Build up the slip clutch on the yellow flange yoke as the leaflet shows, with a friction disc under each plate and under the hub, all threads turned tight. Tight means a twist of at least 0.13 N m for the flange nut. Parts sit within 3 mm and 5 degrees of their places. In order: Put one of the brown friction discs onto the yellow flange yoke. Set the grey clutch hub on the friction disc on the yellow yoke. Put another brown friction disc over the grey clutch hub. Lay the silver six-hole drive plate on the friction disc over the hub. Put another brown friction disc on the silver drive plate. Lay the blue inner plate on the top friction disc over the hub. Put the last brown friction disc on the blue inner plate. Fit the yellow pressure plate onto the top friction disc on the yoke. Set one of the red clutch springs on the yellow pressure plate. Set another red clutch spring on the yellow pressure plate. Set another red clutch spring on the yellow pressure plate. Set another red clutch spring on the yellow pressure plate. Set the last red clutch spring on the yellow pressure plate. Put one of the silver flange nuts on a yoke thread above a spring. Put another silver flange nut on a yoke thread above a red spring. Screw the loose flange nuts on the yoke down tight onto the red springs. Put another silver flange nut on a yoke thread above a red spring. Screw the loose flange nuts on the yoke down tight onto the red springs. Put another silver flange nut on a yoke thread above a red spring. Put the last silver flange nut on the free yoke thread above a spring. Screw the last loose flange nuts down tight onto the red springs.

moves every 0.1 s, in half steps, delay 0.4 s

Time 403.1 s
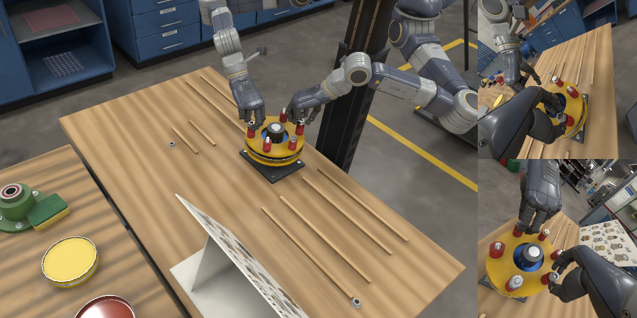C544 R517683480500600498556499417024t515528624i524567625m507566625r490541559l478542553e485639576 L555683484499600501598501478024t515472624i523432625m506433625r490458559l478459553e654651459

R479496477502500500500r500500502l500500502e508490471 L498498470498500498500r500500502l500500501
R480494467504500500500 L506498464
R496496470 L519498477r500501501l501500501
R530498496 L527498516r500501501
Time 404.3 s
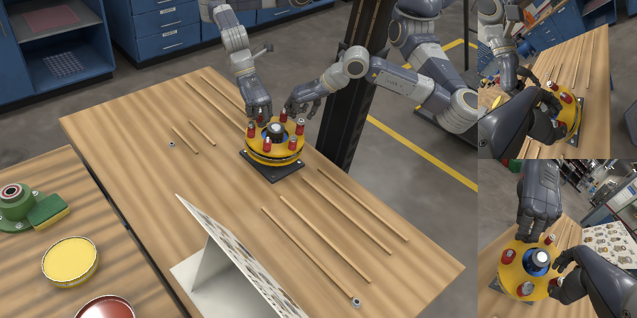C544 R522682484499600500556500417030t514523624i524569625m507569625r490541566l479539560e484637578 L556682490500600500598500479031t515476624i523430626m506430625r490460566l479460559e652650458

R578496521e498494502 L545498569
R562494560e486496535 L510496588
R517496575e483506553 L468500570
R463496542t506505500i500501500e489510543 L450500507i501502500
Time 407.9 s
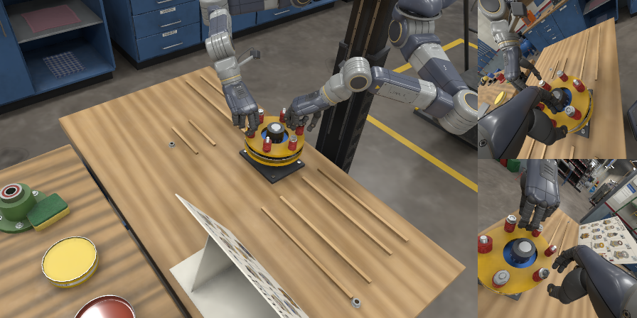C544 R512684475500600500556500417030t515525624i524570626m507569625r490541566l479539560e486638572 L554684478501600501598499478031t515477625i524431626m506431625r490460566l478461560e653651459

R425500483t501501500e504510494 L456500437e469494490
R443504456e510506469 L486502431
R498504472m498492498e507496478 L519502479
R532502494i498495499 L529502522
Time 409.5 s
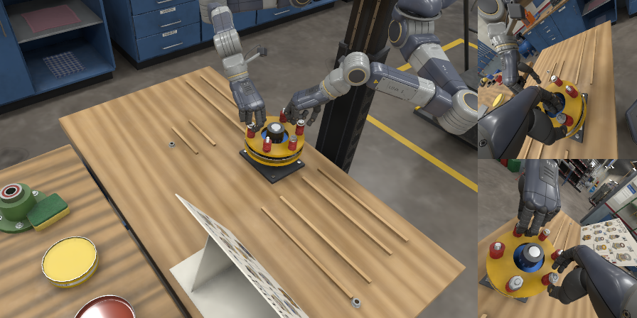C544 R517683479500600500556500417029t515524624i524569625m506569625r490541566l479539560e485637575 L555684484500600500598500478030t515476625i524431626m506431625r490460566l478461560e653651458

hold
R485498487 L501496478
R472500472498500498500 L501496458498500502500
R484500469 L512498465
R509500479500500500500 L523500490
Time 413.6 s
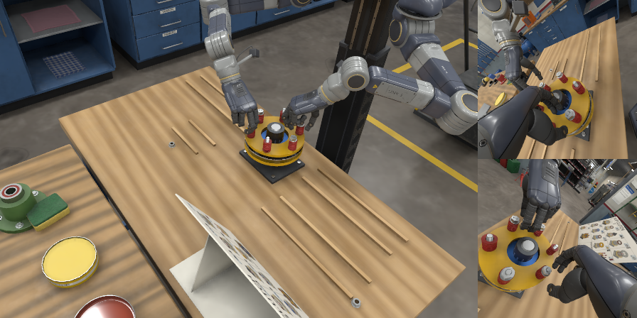C544 R512684475501600500556499417030t515525625i524570626m506569625r490541566l479539560e486638574 L554684478500600500598500479031t515477625i524430625m506431625r490460566l478461560e652652459

R441498514t503503500 L450498471i500502500m500502500
R425502459 L469500418
R451504429t499500500 L515502425
R506510437 L548502465t496496499
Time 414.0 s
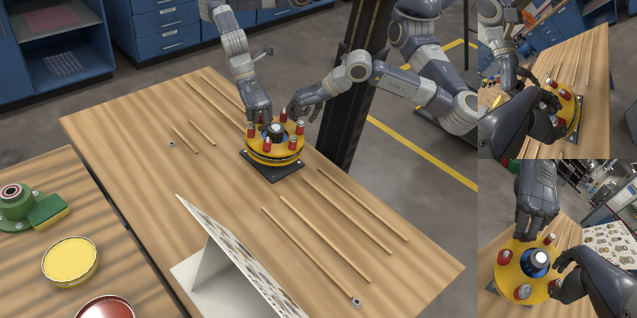C544 R521684484500600499556499417031t514523625i524570626m506569625r490541566l479539560e484636577 L556684490499600499598501478030t515475625i524430625m506430625r490460566l478461560e655652459

R559500490e507490478 L552500537i500499500
R579492547e489484523 L534496588
R539494572e483494547 L489498583i501503499
R494496565t511506500e485506551 L455498555i500507499
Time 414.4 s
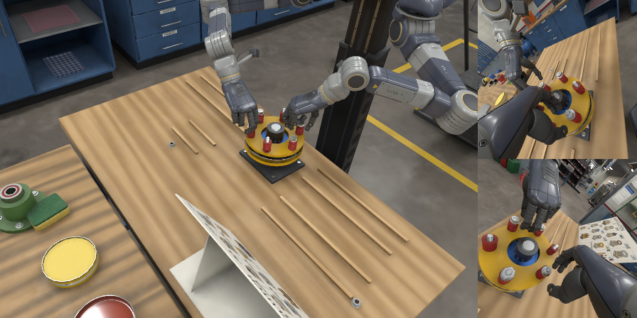C544 R512684475501600500556499417030t515525625i524570626m506569625r490541566l479539560e485638574 L554684478500600500598500479030t515476625i524431625m506431625r490460566l478461560e652652459

R441496518t503503500e497510514 L450496509m505497501
R422500469t501501500e510512469 L468498432i500501500m501499500
R454504435t499500500e518502441 L513502429i500499500
R508510437e520498441 L547504459
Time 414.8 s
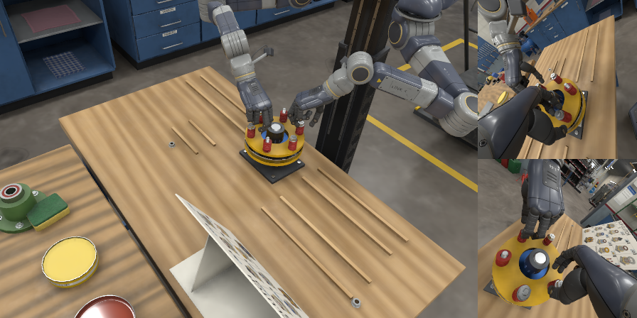C544 R522684481500600500556500417032t513522625i524570626m506569625r490541566l479539560e484636577 L557684484499600497598500481029t515476624i524429626m502434625r490460566l478461560e655653460

R561502486e507494480 L550502531
R577494543e491488519 L532496586
R539494572 L489496585i501504500
R494496569t512506500 L455498555i500507500m501501500
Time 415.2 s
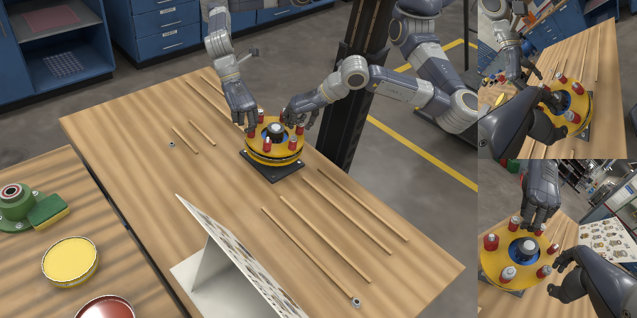C544 R512684476501600500556499417030t515525625i524570626m506569625r490541566l479539560e485637574 L554684479500600500598500479031t515476625i524431625m506431625r490460566l478461560e652652459

R441496520t504503500 L450496507i500503500e449488481
R426500473t501501500 L466498434i500500499m501500500
R465504460t499500500 L503502454i500499500
R519508479m499493499e505492482 L526502500i500499500
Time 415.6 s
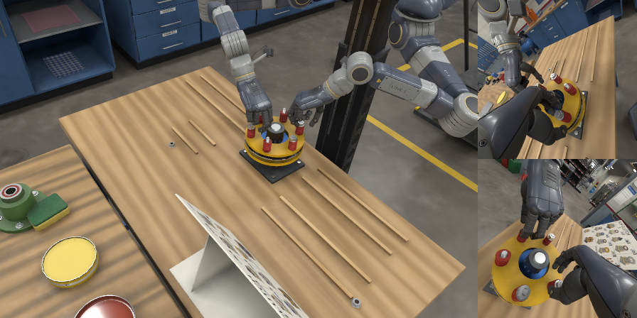C544 R522684482500600500556500417031t514523625i524570626m506569625r490541566l479539560e484636577 L556684488499600500598501479030t515476624i524430626m504431625r490460566l478461560e655653460

R532502496i499495499m500499500 L525500522
Ri500499500 L513496517
hold
hold
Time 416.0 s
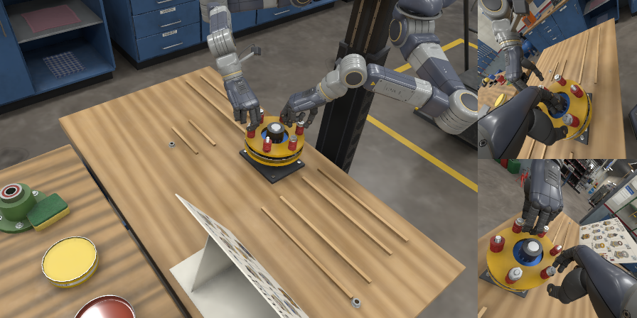C544 R514684480501600500556499417030t516524625i524571626m506569625r490541566l479539560e485638577 L553684482500600500598500478031t515477625i524431625m506431625r490460566l478461560e651652458

hold
hold
R502500500 L500500500
R502500500 L500500498
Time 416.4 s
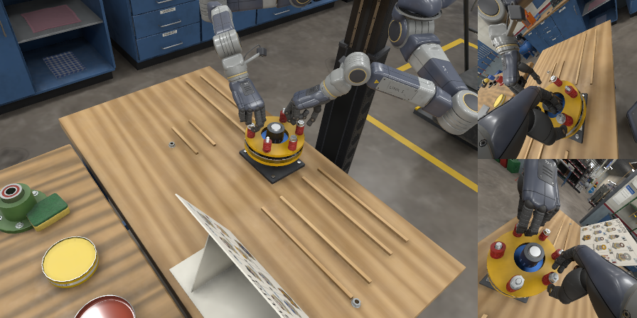C544 R517684480500600500556499417029t515524625i524569626m506569625r490541566l479539560e485636576 L555684485499600500598500478030t515476624i524431625m506431625r490460566l478461560e653652459

R500500500
L500500502
hold
hold
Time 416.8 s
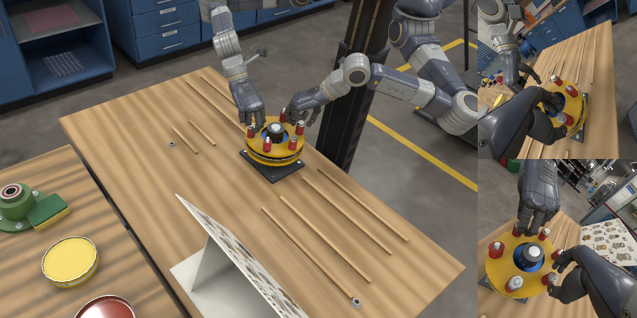C544 R517684479501600500556499417030t515524625i524569626m506569625r490541566l479539560e485636576 L555684484500600500598500478030t515476624i524431625m506431625r490460566l478461560e653652459

R502486504 L502486504
R502474504 L502474504
R500470504502494502500 L502470506500496498500
R500474506502486502500 L502472504500490500500
R502482504500482500500 L500484502500486500500
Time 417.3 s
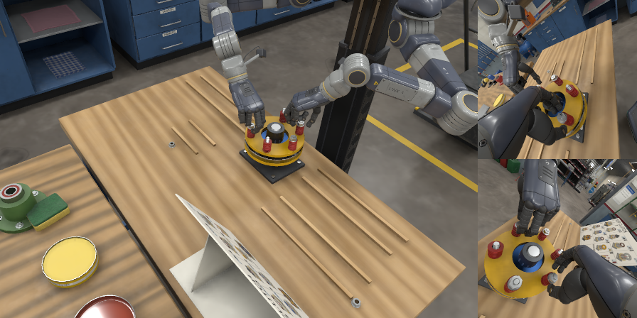C544 R517684479501600500556499417030t515524625i524569626m506569625r490541566l479539560e485637575 L555684484500600500598500478030t515476624i524431625m506431625r490460566l478461560e653652459

R502494502500480500500 L500494502500484500500
R500498502500478500500 L500498504500484500500
R500498502500478500500 L502498502500482500500
R500500502500480500500 L502498502500484500500e498492498
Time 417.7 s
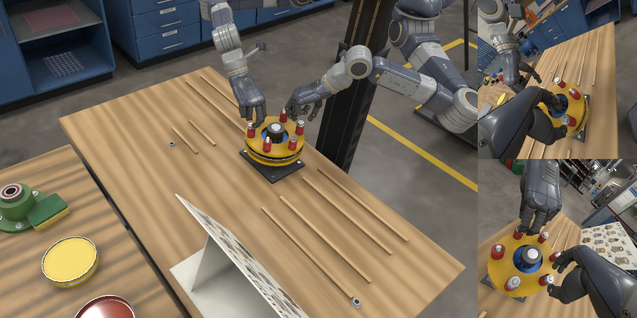C544 R517679479500600500560500420030t515524625i524569626m506569625r490541566l479539560e485634574 L555679484500600500598500482030t515476624i524431625m506431625r490460566l478461560e652649458

R502500502500480500500 L502500502500484500500
R502498502500478500500 L500500502500484500500
R502498502500478500500e509496481 L500500502500484500500
R500500502500480500500 L502500502500484500500
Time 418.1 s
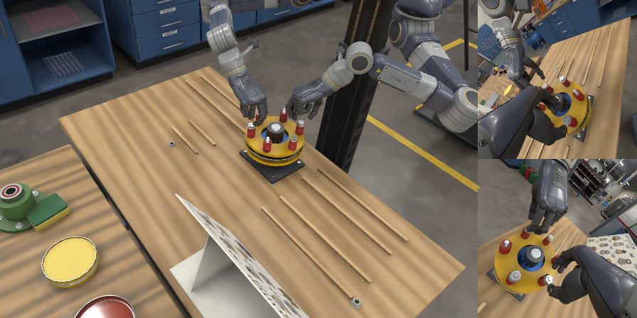C544 R517678479500600500572501431030t515524625i524569626m506569625r490541566l479539560e486636571 L555678484500600500600500495030t515476624i524431625m506431625r490460566l478461560e652648457

R500500502500480500500 L502498502500482500500
R502498504500480500500 L500498502500484500500
R500498504500480500500 L500498502498484500500
R500498502500478500500 L502500502498484500500e492488495
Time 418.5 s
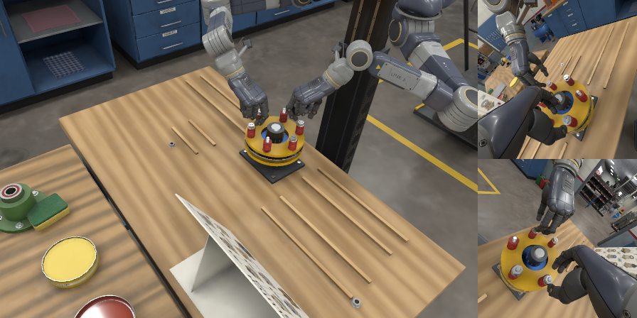C544 R517678479500600500583500443030t515524625i524569626m506569625r490541566l479539560e488636567 L555678484500600500600500507030t515476624i524431625m506431625r490460566l478461560e651647457

R500500502500478500500 L500500502500484500500
R502500502500480500500 L500498502500484500500
R500498502500480500500 L502498502500484500500
R500498502500478500500 L502498502500484500500
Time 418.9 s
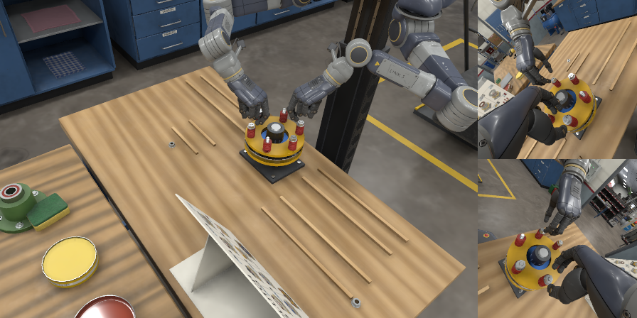C544 R517678479500600501590500457030t515524625i524569626m506569625r490541566l479539560e490636563 L555678484500600500598500520030t515476624i524431625m506431625r490460566l478461560e650647457

R502498504500480500500 L500500502500484500500
R502498504500480500500e515490479 L500500502500484500500
R500498502500480500500 L500498504500484500500
R500500502500484500500 L500498504498486500500
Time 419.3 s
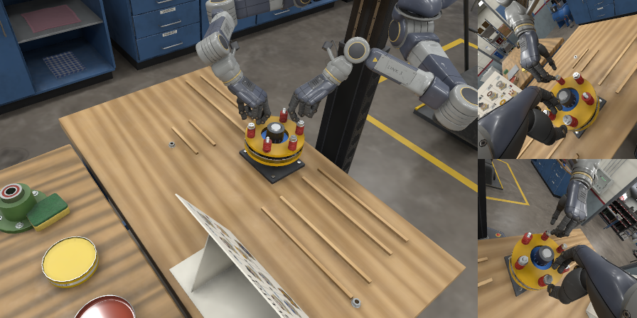C544 R517678479500600501596500472030t515524625i524569626m506569625r490541566l479539560e493636558 L555678484500600500595500532030t515476624i524431625m506431625r490460566l478461560e648646456

R502500502498488500500 L500500502500490500500
L502500502
hold
hold
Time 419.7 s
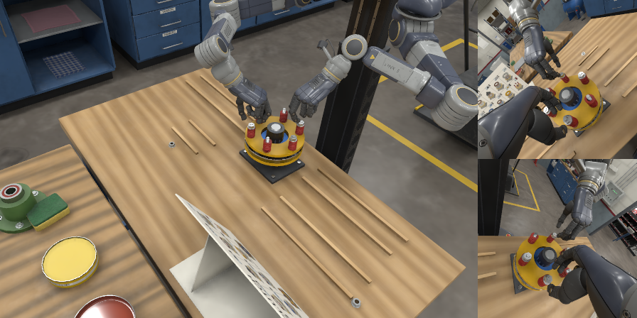C544 R517678479500600501599500488030t515524625i524569626m506569625r490541566l479539560e496634554 L555678484500600500590500544030t515476624i524431625m506431625r490460566l478461560e645645455

hold
R500500504
hold
L500498504
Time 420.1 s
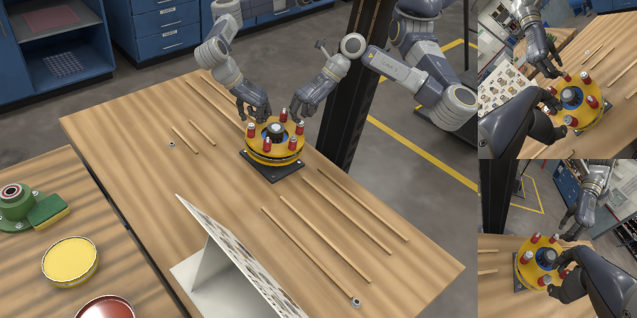C544 R517678479500600500600500493030t515524625i524569626m506569625r490541566l479539560e497634552 L556678484500600500588500548030t515476624i524431625m506431625r490460566l478461560e644645455

L500498506
hold
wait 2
Lt500501500i500498500
Lt500508501i499489502m499509494
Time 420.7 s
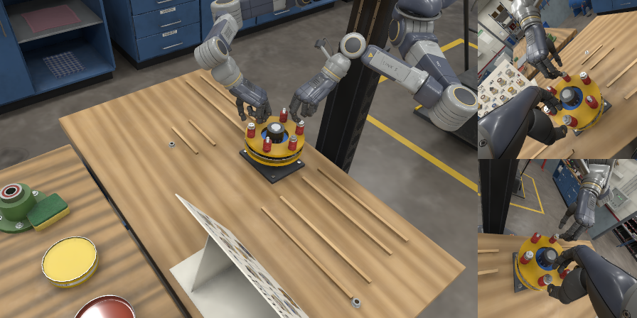C544 R517678479500600500600500493030t515524625i524569626m506569625r490541566l479539560e497634553 L556678484500600501588500548030t515476624i524431625m506431625r490460566l478461560e644645455

Lt500521502i496476502m499522477
Lt500530500i494473500m500522462
Lt500527497i494477496m501513463
Li495487496m501502477
Lm500502491
Lm500501494
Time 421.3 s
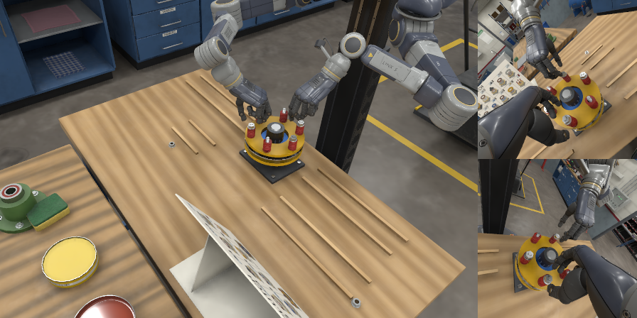C544 R517678479500600500600500493030t515524625i524569626m506569625r490541566l479539560e497634553 L556678484500600500588500548046t515491626i521412628m505449609r490460566l478461560e643645455

hold
hold
hold
hold
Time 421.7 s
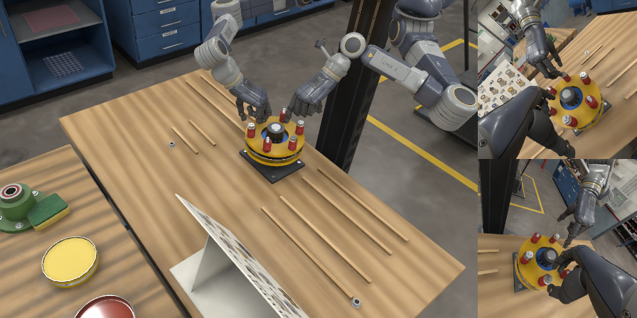C544 R517678479500600500600500493030t515524625i524569626m506569625r490541566l479539560e497634553 L556678484500600500588500548071t515511623i515395624m506455578r490460566l478461560e643645455

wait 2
Ri500501500
Rt500494501i499508501m499494497
Rt499481502i496521502m499480481
Rt500470500i496530500m499476464
Rt500471497i494526496m500484457
Ri498515496m500495473
Ri496506498m501500487
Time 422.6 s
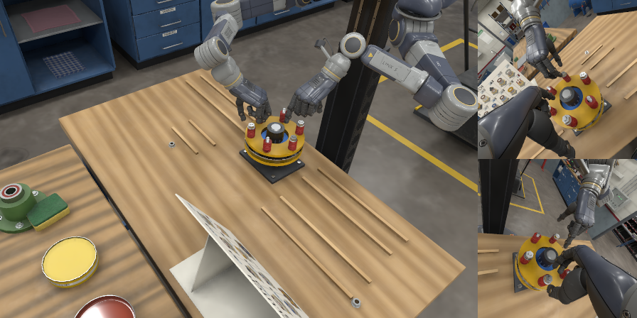C544 R517678479500600500600500493034t515521625i523575627m506564623r490541566l479539560e497634553 L556678484500600500588500548072t515512623i515394623m506456574r490460566l478461560e643645455

hold
hold
hold
hold
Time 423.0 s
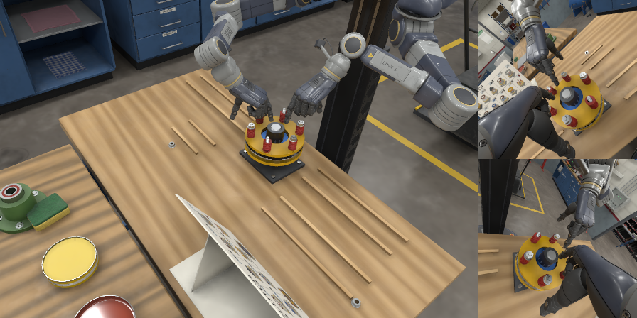C544 R517678479500600500600500493068t515490624i518604624m505543578r490541566l479539560e497634553 L556678484500600500588500548072t515512623i515394623m506456574r490460566l478461560e643645455

hold
Rt500508501i500497501 Lt500492502i500508502
Rt500516502i500489502 Lt500484501i500518502
Rt500515501i500489502 Lt500485501
Rt500512500i500487500 Lt500490500i500512500
Rt500510500i500489500 Lt500489500i500511500
Rt500513500i500490500 Lt500488500i500511500
